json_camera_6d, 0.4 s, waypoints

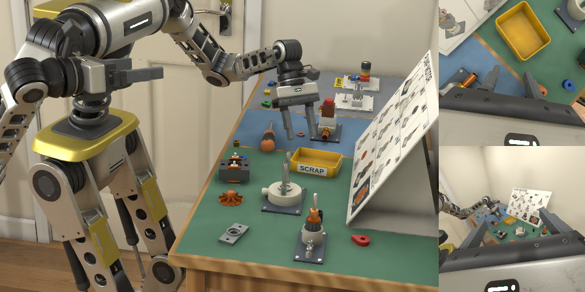R -142 -140 1269, 83 -16 53, 56 23 -80, 110. L 204 -31 1760, 17 98 -5, -93 14 -33, 50. Base. Camera 753, 1 -91 -42
{"right": {"position": [-0.142, -0.140, 1.269], "rotation": [-0.007, -0.961, -0.276, 0.555, 0.226, -0.800], "gripper": 0.110}, "left": {"position": [0.204, -0.031, 1.760], "rotation": [0.315, -0.100, -0.944, -0.934, 0.144, -0.326], "gripper": 0.050}, "base": [0.000, 0.000, 0.000]}

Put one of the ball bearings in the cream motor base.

{"right": {"position": [-0.142, -0.140, 1.269], "rotation": [-0.008, -0.961, -0.276, 0.555, 0.226, -0.801], "gripper": 0.110}, "left": {"position": [0.206, -0.067, 1.764], "rotation": [0.502, -0.140, -0.854, -0.821, 0.235, -0.521], "gripper": 0.062}, "base": [0.000, 0.000, 0.000]}
